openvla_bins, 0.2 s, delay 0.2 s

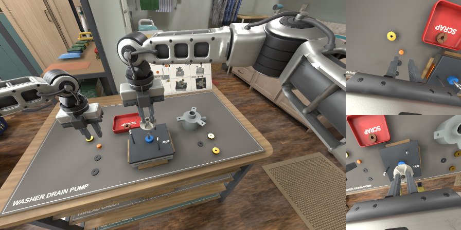R -83 9 434, 0 74 67, 97 -17 18, 17. L -288 72 485, 0 74 67, 97 -17 18, 28. Base. Camera 466, 0 -74 -67

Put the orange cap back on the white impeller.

128 139 138 128 128 128 28 127 133 132 128 128 128 64 128 128 128
